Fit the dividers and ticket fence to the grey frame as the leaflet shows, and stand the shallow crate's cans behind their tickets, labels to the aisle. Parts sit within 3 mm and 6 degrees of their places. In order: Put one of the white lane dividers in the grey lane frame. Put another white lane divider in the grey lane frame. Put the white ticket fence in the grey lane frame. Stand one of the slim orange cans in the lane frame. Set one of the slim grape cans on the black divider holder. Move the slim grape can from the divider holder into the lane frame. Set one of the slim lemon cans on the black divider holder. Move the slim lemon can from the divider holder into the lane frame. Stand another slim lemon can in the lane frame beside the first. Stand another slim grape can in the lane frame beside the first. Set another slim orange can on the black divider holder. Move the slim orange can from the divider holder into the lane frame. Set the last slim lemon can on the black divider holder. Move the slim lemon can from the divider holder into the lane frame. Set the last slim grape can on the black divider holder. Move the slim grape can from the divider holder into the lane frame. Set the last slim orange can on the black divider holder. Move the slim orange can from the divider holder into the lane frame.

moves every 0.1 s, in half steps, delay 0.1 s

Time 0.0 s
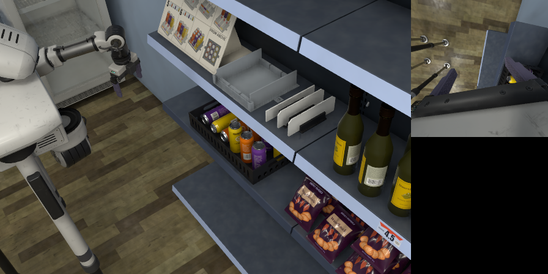C542 R404742595498599513556490582110e318702569

hold
B505498503
B515493510
B525488517
B526488518
B516493511
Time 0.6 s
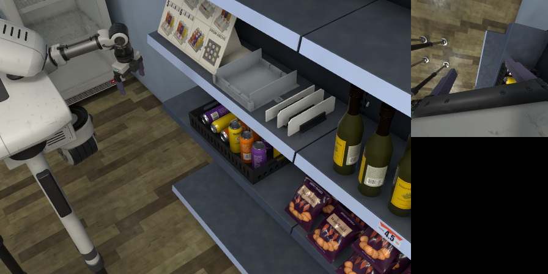C542 R407742599497599513554490584110e321702570

hold
hold
hold
hold
hold
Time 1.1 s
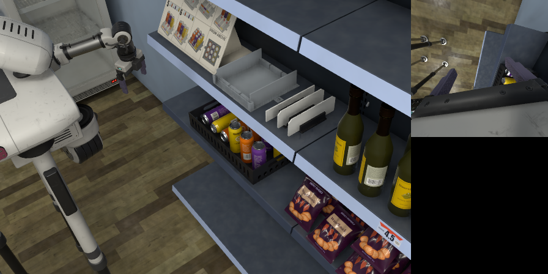C542 R408742600497599513553490584110e323702570

hold
R500502500
R500514500e500514500
R500532500e500532500
R500546500e500544500
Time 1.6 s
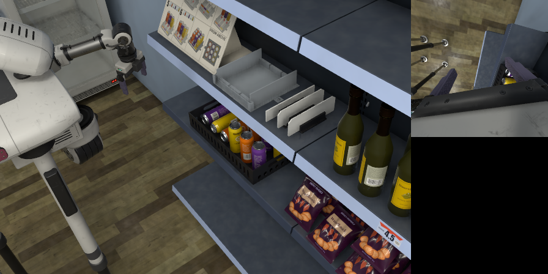C542 R408745600497599513553490584110e323703570

R500548500e500546500
R500544500e500544500
R500532500e500538500
R500516500
hold
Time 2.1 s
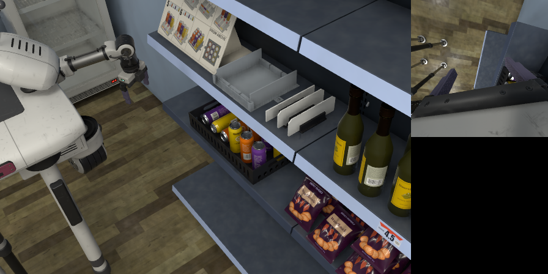C542 R408755600497599513553490584110e323715570

R500500500
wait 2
E501499
E516492
E541478
E566466
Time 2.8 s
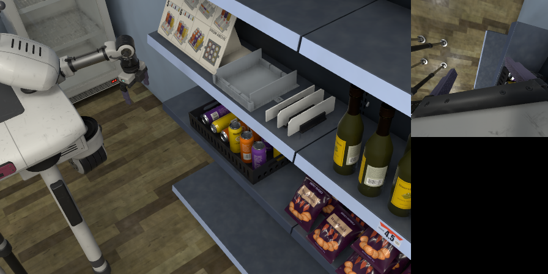C542 R408755600497599513553490584110e323715570

E573462
E557470
hold
hold
hold
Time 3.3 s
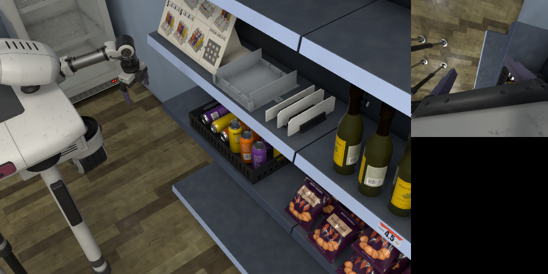C542 R408755600497599513553490584110e323715570

hold
hold
hold
R515504484494502494460
R532510461488504490460
R550516437479504484460e511526517
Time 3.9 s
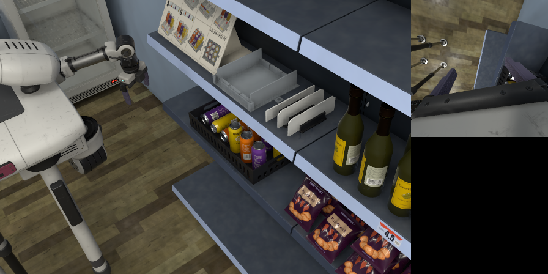C542 R409756599499599512553491584110e323716571

R563516417474506478500e514532519
R568512399468506477460e516540523
R568506391465506477460e521544526
R565504399468506479466e526542526
R566502409471508482500e535532527
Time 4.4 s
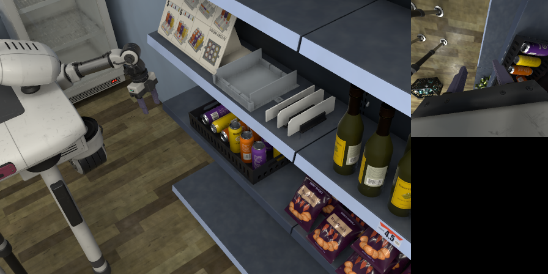C542 R425759576516598487556501583052e328725576

R575498403469508482500e548532533
R580496392466508483500e560534536
R571494394468506487500e559532534
R560490400470506490500e560526529
R562484412472508491500e570518528
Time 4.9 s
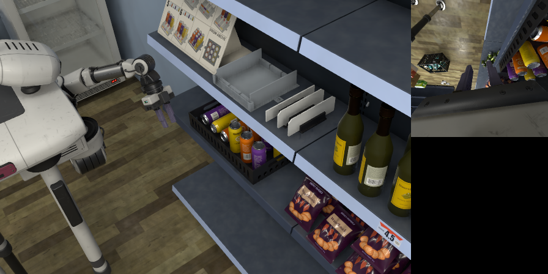C542 R444759550528587460563515577032e341733585

R570482417473508494500e583516530
R580478409472508496500e603512529
R584476400469510497500e613512523
R576474401469508499500e608518517
R564474408471506498500e594520509
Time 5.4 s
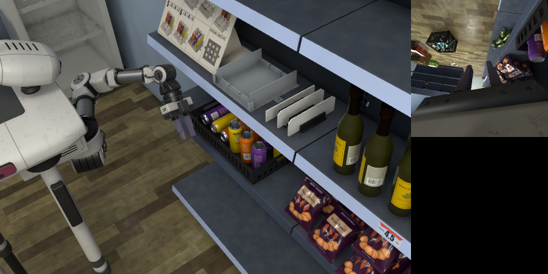C542 R463753525528572437569531565032e365736592

R559468409466502494500e579534503
R558462407458498492500e573546497
R559454409452494490500e566556493
R557448413450492489500
R556442417443490489500
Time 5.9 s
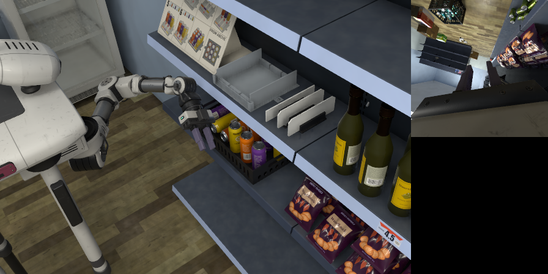C542 R479744500529545416572548551032e387745593

R556434424437490490500e566594471
R554430435434492491500e566602461
R553430448434492491500e564610449
R548434462436492492500e563608436
R545438472439492494500
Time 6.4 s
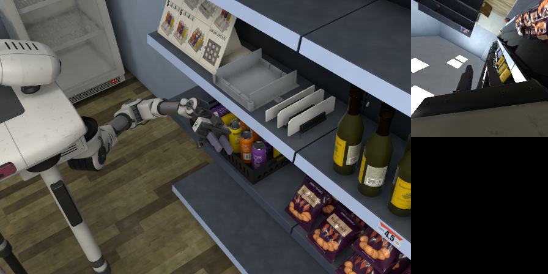C542 R494727481537492407574563524032e405769585

R541444481446492496500
R539452487449492498500
R536452492452494497500
R530450494453494498500
R528460497455494499500
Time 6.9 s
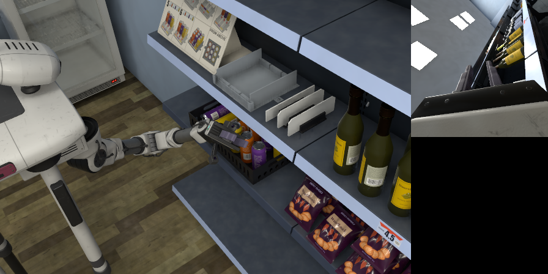C542 R504712475541449424575566496032e419794564

R529472500458494502500
R523468501461494501500
R518460502463494502500
R518470505463494505500
R522482507462494507500
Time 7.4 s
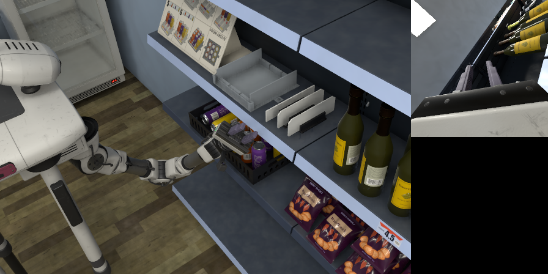C542 R511702474545426450575561476032e427808537

R519482508465494506500
R513474506468496505500
R511476509466496509500
R515484510464494512500
R513488509465494513500
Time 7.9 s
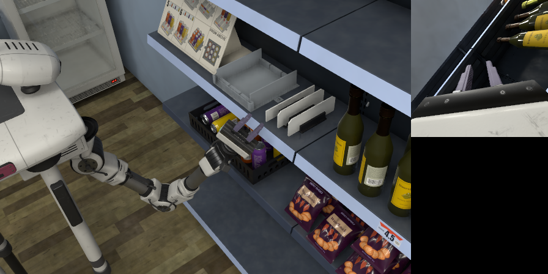C542 R515696476551417477572556460032e430814510

R510488507471494512500e498496418
R504492505483496508500e501496458
hold
hold
hold
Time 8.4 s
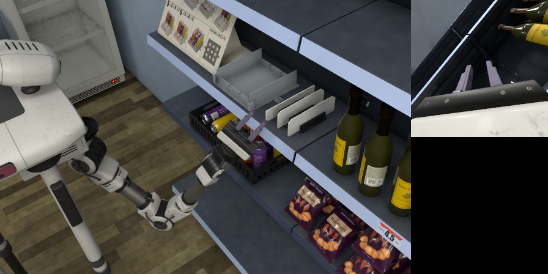C542 R517694478559419496569553452032e430814493

hold
hold
R501496506481498507500
R504496512463494517500
R504496512456492524500
R504498517455492526500
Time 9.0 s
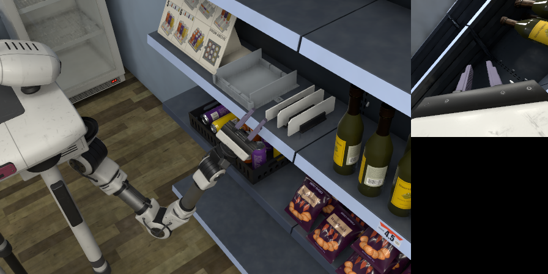C542 R518693479565424510567550445032e429813484

R498500518452490526500
R491504518449488527500
R488506518447488530500
R488508518446488532500
R488506518448490533500
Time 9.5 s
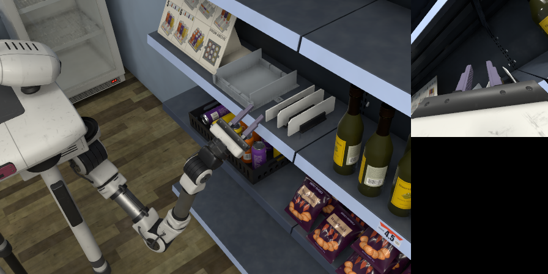C542 R516694484578456545562537431032e431803464

R490506520450490532500
R491508518452492531500
R490508515453492532500
R490504515452494533500
R494502517451494535500
